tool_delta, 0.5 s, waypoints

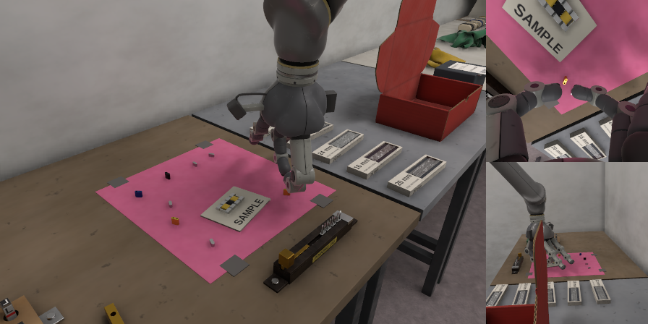R 75 344 554, -1 100 6, -20 -6 98, 13, tips 0 -19 157, 30 123 158, 0 17 160, -30 122 160. Base. Camera 379, 0 49 87, 100 0 0

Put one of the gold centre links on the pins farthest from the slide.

R499498530500500496501t500500501i500502498m500500500r500504496 B500500500
